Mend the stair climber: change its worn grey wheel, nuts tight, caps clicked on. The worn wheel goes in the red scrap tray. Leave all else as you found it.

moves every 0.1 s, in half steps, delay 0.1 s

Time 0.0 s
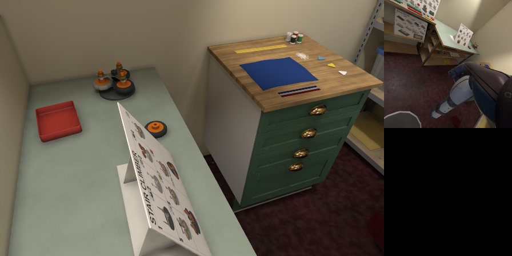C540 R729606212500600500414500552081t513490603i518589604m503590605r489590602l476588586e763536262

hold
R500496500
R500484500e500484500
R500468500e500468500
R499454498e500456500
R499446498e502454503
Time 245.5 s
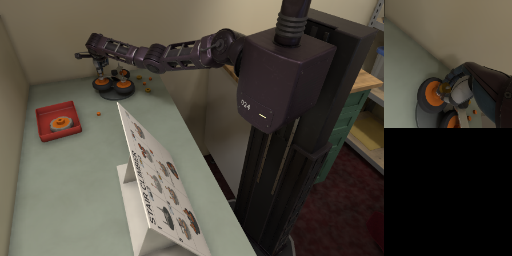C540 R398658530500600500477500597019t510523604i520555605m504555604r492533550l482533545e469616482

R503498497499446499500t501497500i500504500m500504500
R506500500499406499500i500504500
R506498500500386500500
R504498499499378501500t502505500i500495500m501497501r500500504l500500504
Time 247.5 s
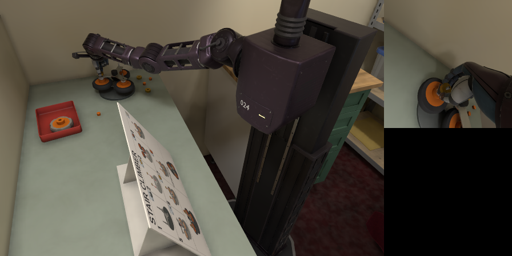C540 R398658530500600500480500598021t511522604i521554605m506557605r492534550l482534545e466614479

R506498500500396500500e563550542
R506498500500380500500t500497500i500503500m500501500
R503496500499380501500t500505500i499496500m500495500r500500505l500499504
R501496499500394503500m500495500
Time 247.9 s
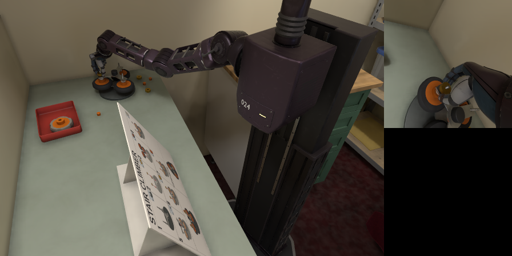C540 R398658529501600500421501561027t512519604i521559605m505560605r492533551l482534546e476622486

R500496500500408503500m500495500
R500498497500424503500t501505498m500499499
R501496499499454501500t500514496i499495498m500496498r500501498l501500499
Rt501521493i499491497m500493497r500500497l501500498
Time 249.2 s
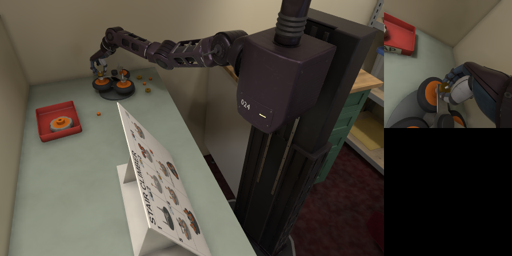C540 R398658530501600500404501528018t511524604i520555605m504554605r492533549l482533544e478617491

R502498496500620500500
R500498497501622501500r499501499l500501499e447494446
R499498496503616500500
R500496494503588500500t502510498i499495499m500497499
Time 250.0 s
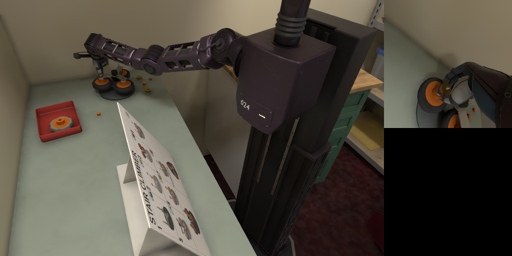C540 R398658529500600499470501595022t509522604i520557605m504557605r492533549l482533544e467616480

R506498500500380500500
R503498500500380500500t503505500i500495500m501495500r499501507l500500506
R501496501499394501500i500495500m501496500
R501498499499408501500i500495500m501495500
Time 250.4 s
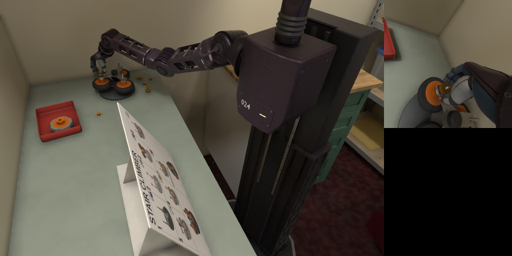C540 R398658530501600500411501545023t511522604i520557605m505557605r492533553l482532548e478622487

R500498497499424501500t501506499i499499499m500499499r500500501
R502498496501456501500t500514496i499495498m500496498r500500498l500501498
R503496497500494500500t501521492i498492497m500492496l501500498
R503498497500540500500t500521493r500500497l501500498
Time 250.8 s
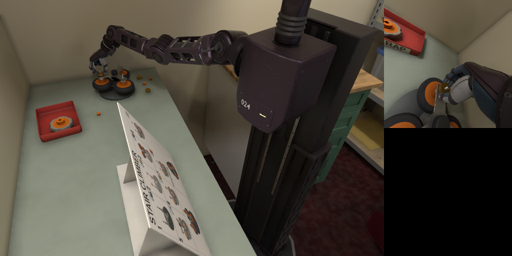C540 R398658530500600500400500504020t514523604i520555605m505555605r492534554l482533549e475612491

R503498497500574500500i499492498m500491497l501500498
R503498497503596500500r500500498
R503498497501614499500r500500498l500500498e485532463
R502498496500620500500m499490496r500500498l500500498
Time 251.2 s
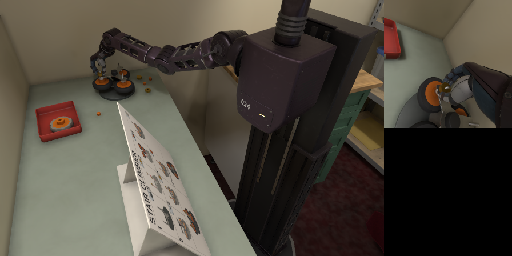C540 R398658530501600500415501553019t512524604i520555605m506556605r492534552l483533547e479621489

R500498497501618501500
R500498497503604500500t501515495i499494498m499492497r500500499
R503498497501564499500t501505499i500498500m500497500
R503498497500518500500t501499500i500502500m501501500r500500501l500500501
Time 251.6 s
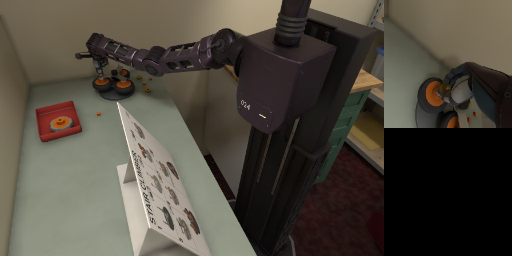C540 R398658529500600500476500597019t510524604i521555605m505556605r492534550l482533545e469618480

R503498497500460500500t502497500i500504500m501503500
R504500499500414500500t502497500i500504500m501504500
R506498500500384500500i500502500
R506498500500376500500t501504501i499498501m500496500r500500505l500500504
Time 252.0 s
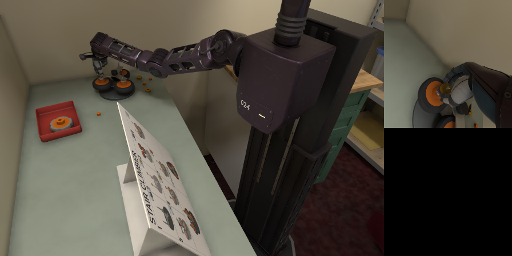C540 R398658529500600500445500583026t512521604i521558605m506560605r492534551l482533546e472621482

R503496500499386501500i499496501m499494500
R501498499499404501500t500504500i499495500m499494500
R500498497499414501500t500506498i499497499m500498499r500501500
R500498497500438503500t501514495i499495498m500495497r500500498l500500498
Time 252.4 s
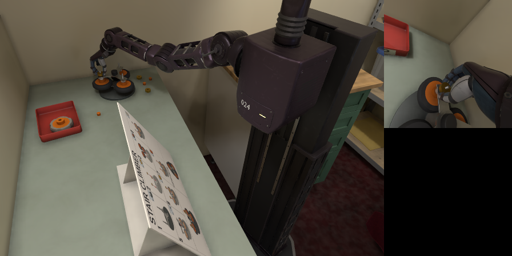C540 R398658530501600500403501524021t513522605i520556606m505556606r492534556l482533550e478619490

R501496499t500518494i499495498m500494497l501500498
R501496499500514500500t500521493i499494498m500494497r500500497
R501496499500556500500t499521493i499493498l501500498e519552488
R501496499500584500500m500494497r500500498
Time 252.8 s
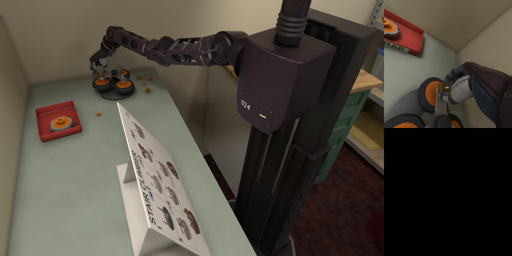C540 R398658530501600500401501513019t514524604i519555605m505555605r492534553l483533548e476613491

R501496499500604500500t499520493m499493497r500500498l500500498
R500496497500618500500r500500498l500500498
R500496497501620501500r500500498
R500496497503616500500
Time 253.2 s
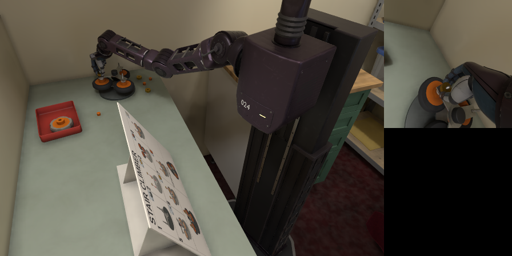C540 R398658529500600499435501576018t512525604i520555605m505556605r492534550l482533545e476623486

R503496500503590500500t501511497i500496499m500495499
R503494500503548500500t501501500i500499500m500499500r500500501
R504496499500494500500t501498500i500502500m500501500l500500501
R504498499500440500500t501496500i500504500m500504500e539546521
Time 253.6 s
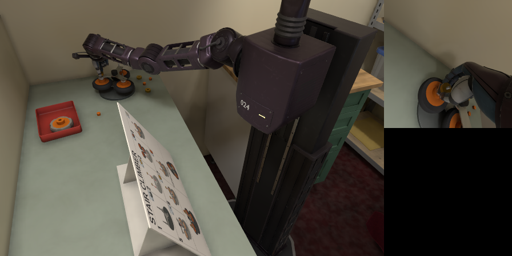C540 R398658529500600500480500598020t511523605i520555605m505557605r492533550l482533545e466615479

R507500499500400500500i500504500
R507498502500380500500i500502500m500502500
R504496502499378501500t501501500i500496500m500495500r499500505l500500505
R500496500500392503500t501501500i500496500m500495500
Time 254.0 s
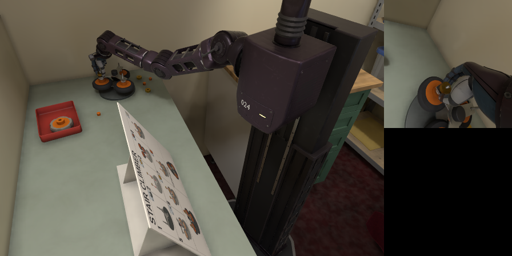C540 R398658530501600500423501563027t512520604i520559605m505560605r492533551l482533546e476623485

R500498497500408503500i500496500m500495500l500500503
R500498497499422501500t500505499i500499499m500499499
R500496497499452501500t501513497i499495499m500496498r500501498l500500498
R503496497499486501500t502520494i499492498m500493497r500500497
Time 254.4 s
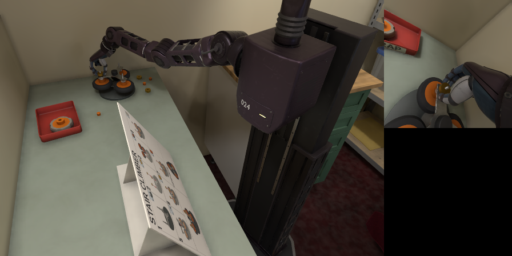C540 R398658530500600500400500507022t513521604i520555605m505555605r491533555l482533550e476615491

R503498494500532500500t501521494i499491498l501500498
R503498494500568500500t501521493i499490497m500493498r500500498l501501498
R503498494500592500500r500500498
R502498496500610500500t504520493r500500498l500500498e490534463
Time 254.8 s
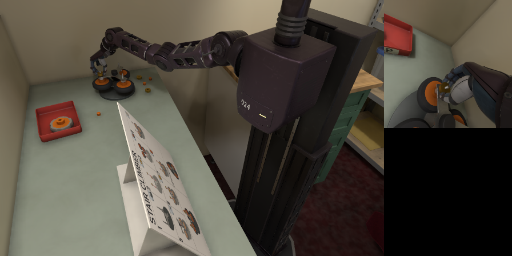C540 R398658530500600500406500533018t511524604i520555605m505554604r491534552l482534547e478618490

R502498496500622500500t505519494i498490497m500492497r500500498l500500498
R500498494503620500500
R499498496503610500500t504516495i498491497m500493497r500500498l500500499
R500496497503576500500t502507498i499496499m500497499r500500499
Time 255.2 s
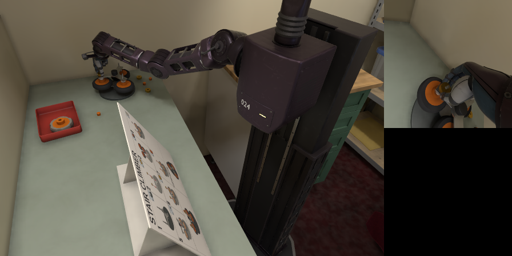C540 R398658530500600499458501591018t511524604i520555605m505554604r491534550l482534545e473622482

R502496496500532500500t500499500i500501500m500501500r500500501l500500501
R502498496500472500500t500498500i500503500m500503500
R503498497500422500500t501496500i500505500m500504500
R504498499500390500500
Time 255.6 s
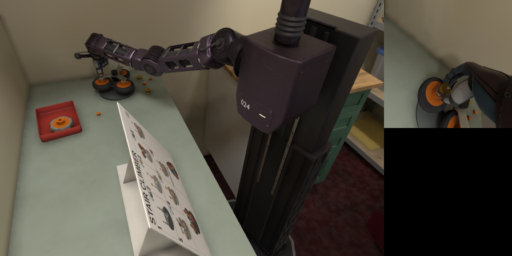C540 R398658529500600499465501594023t510522604i520557605m505558605r492534550l482534546e468617479

R504498499500378500500t501500500i499500500m500501500r500500502l501499502
R503498500500382503500t502505500i500496500r500500505l501499504
R501496501500400503500
R499498499499414501500i500496500
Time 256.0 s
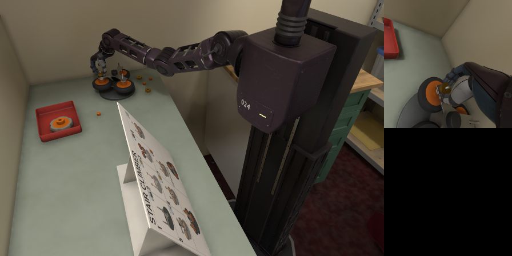C540 R398658530500600500409500540024t512522604i520557605m505559605r492533554l482533549e478622488

R500498497500432500500t501505499i499498500m500498500
R503498497500464500500t501514496i499495498m500494498r500500498l500500498
R503498497500506500500t501521493i499492497m500491497
R503498497500548500500r500500497
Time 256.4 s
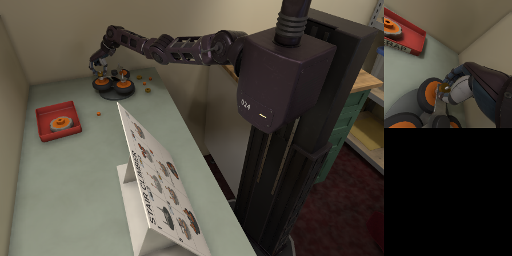C540 R398658530500600500400500504020t514523604i520555605m505556604r492533554l482533549e475612491

R503498497500578500500t500520493i499492498m500494498l501500498e519564480
R503498497500600500500m500493498r500500498
R500498497500618500500r500500498l501501498
R500498497500624500500t501518494r500500498l500500498
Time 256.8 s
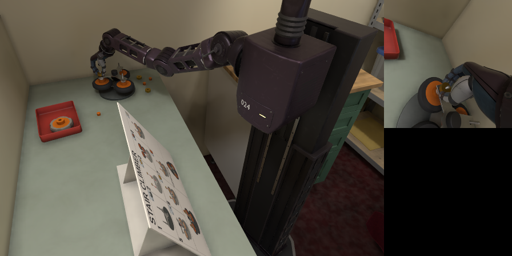C540 R398658529500600499417501556018t514524604i520555605m505556604r492533552l483533547e478622488

R500498497501618501500
R501498499503598500500t501511497i499495499m500495499l500500499
R503496497501556499500t501502500i500499500m500499500r500500501l500500501
R504498499500504500500t501498500i500502500m500502500
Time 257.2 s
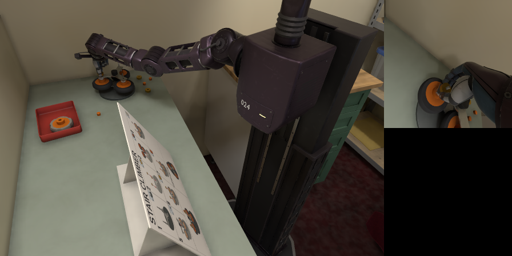C540 R398658529500600500478500597019t512524604i520554605m506556605r492533550l482533545e468617479

R504500499500446500500t501497500i500504500m500503500
R504500499500406500500
R506498500500384500500m500501500
R504498499500378500500t499504500i500496500m500496500r500501504l500500504
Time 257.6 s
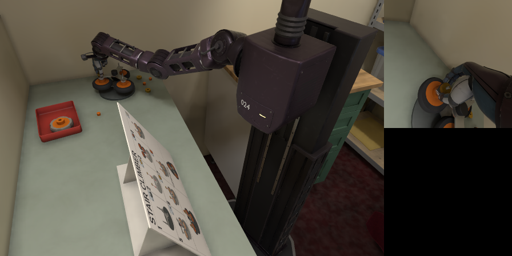C540 R398658529500600500441500581026t513521604i520558605m506559605r492533551l482533546e472622482

R503496500500390500500
R501496499499406501500
R500496497499418501500t500503499i499499500m500499500
R500498497499444501500t500512497i499496499m500497499r500500499l500500499
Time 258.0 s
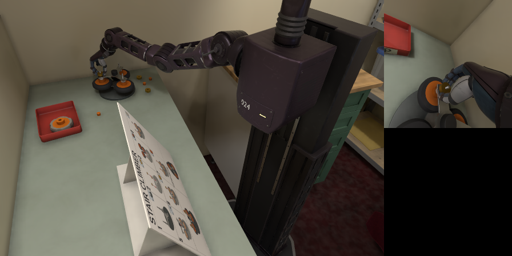C540 R398658530501600500402501521022t513522605i520556605m506556605r492534555l482533550e477619490

R501498499499474501500t501520493i499492497m499494497r500500497l501500498
Rt502522493i499491497m499493497
Rt501521493i499490497m500493497r500500498l501500498
R502496496m500493498r500500498l500500498
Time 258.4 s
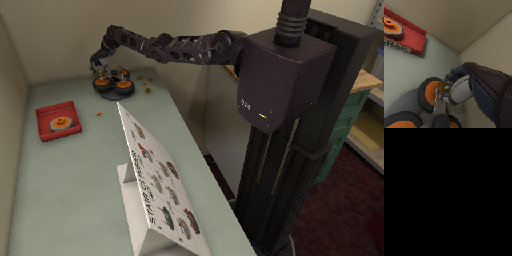C540 R398658530501600500400501503019t513523604i520555605m505554604r492534552l483533548e474611491

Rm500494498r500500498l500500498
Rr500500498l500500498
hold
Rr500500498l500501498
R502498496501514501500
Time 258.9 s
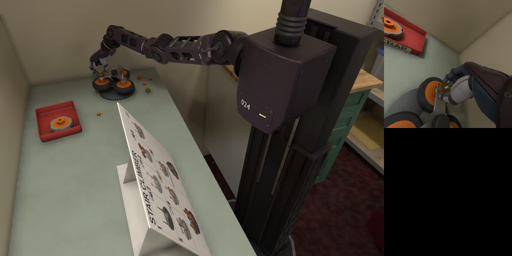C540 R398658530501600500400501503019t513523604i521555605m505554604r492534550l482533545e474611491

R502498496500546500500
R502498496500576500500r500501499l500501499
R502498496500598500500
R502498496501614501500
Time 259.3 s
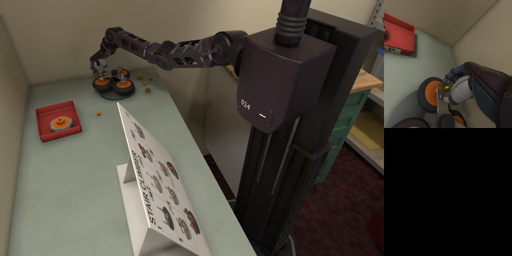C540 R398658530501600499405501530018t511524604i521555605m505554604r492534548l482534544e478619490

R500498497501622501500e455504446
R499498496501620501500t504520493r499501499
R499496496501602499500t503514496i498494498m500496499
R501496499501562499500t501503500i500499500m500499500r501500500
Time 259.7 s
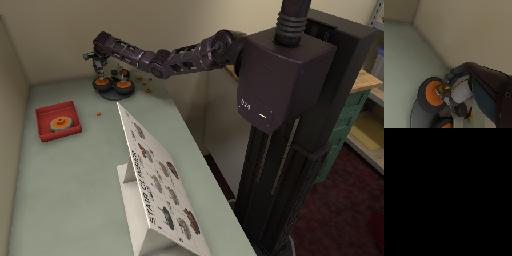C540 R398658529500600499454501589018t510524604i521555605m505555604r492535548l482535543e472621481

R503496497501512499500t501498500i500502500m500501500r501499501
R503498497500454500500t501497500i501504500m500503500
R504500499500410500500t501497500i500504500m500503500
R506500500500386500500
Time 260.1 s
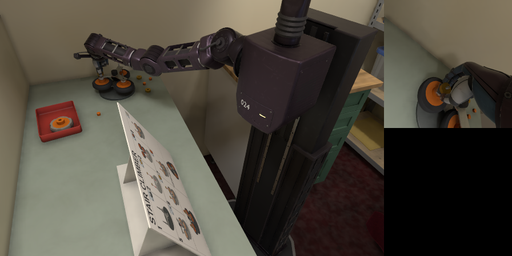C540 R398658529500600499468501595023t510521604i521557605m505558605r493535548l482535543e468618479

R504498499499378501500t502504500i499495500m500496500r499499507l500498507
R501496499500388503500i499495500
R500496500500406503500
R500498497499418501500t501504499i499499499m500500499
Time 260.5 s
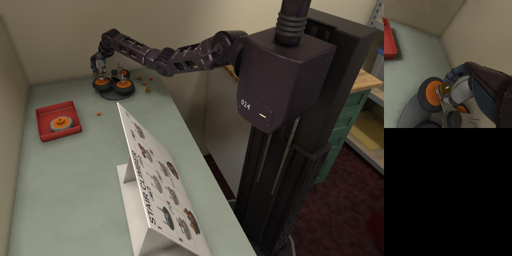C540 R398658529501600500410501543022t512522604i520556605m505556605r492533553l482533548e478622488

R500496497499442501500t501512497i499495499m500497499r500501499l501500499
R503496497t501520494i499492498m500493498r500500497l501500498
R503498497500520500500t500522493i499492498m500493498
R503498497501560499500t500522492i499491497m500492497r500500498l501500498
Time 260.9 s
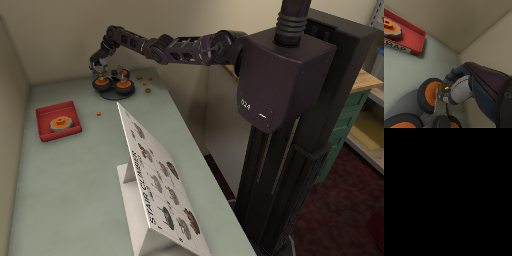C540 R398658530500600499400500504019t514523604i520554605m505555605r492534554l482533549e474611491

R503498497501586499500r500500498l500500498
R503498497501604499500t500521493r500500498
R501498499500618500500m500491497r500500498l500500498
R501498499501622501500r500500498
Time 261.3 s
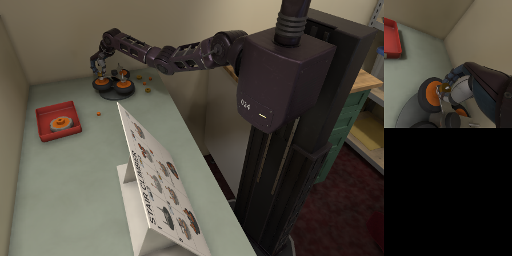C540 R398658529501600499415501553018t512524604i520554605m505556605r492534551l482533546e478622488

R502498496501614501500
R503498497503586500500t501510497i499496499m499495498
R504496499501546499500t501500500i500500501m500499500r500500501l500500501
R504498499500490500500t501498500i500502500m500502500e503508497
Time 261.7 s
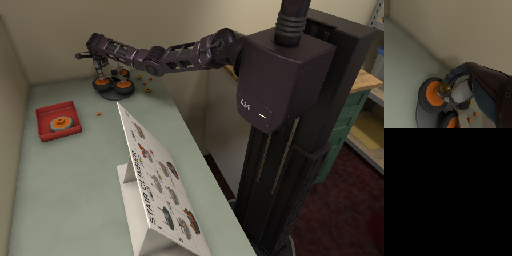C540 R398658529500600500475500597019t511524604i520554605m506557605r492533549l482533545e468616479

R504500499499434501500t501496500i500504500m500504500
R506500500500396500500
R506498500500378500500t500496500i500503500
R503496500500378500500t501505500i500496500m500495500r500500505l500500504
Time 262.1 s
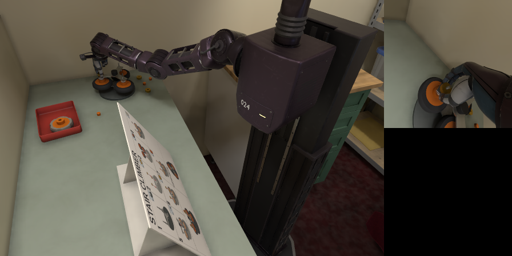C540 R398659529500600499445501584026t512520604i520558605m505560605r492533550l482533546e473622482

R501494499500394503500t501505500m500495500
R500496497500408503500t501505500m500495500
R500498497499424501500t500504499i499498499m500499499
R501496499499454501500t500512497i499495498m500496498r500501498l501500499
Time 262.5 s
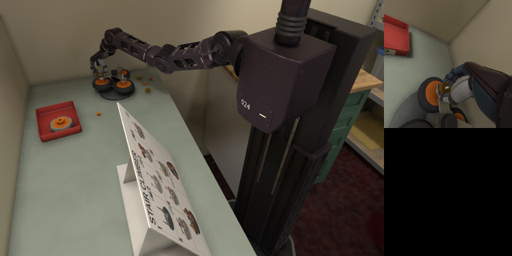C540 R398658530501600500403501524021t513522605i521555606m505557605r492533555l482533550e477619490

R501496499499490501500t500520493i498492497m500493497r500500497l501500498
R501496499500536500500t500521493i499492498
R501496499501570501500t499521493i499491498m499492498r500500498l500500498
R503498497501594501500r500500498l500500498
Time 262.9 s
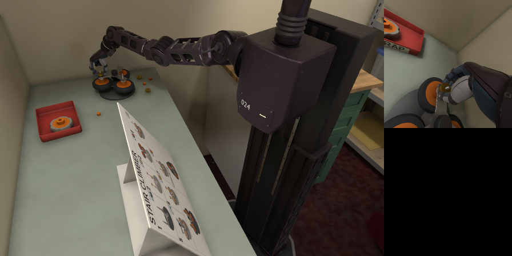C540 R398658530501600499401501513019t514523604i520554605m506555604r492534553l483533548e476615491

R501498499500612500500m499492497r500500498
R501498499500620500500t501519493m500491496r500500498l500500498
R501498499501618501500
R500498497503608500500t501516495i498493498m500493497r500500498
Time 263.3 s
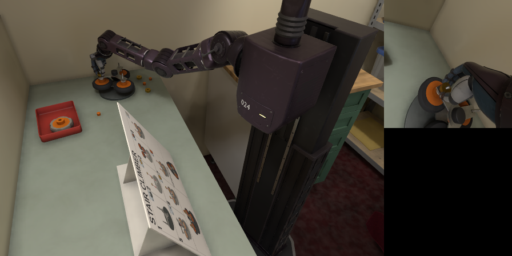C540 R398658529501600499434501575018t512524604i521554605m505556605r492533550l482533546e475622485

R501496499503572500500t501506498i499497499m500497499r499500500
R504496499500526500500t501499500i500501500m499500500r500500501l500500501
R504498499500466500500t501497500i500503500m500502500e524532508
R506498500500416500500t501496500i500505500m500504500
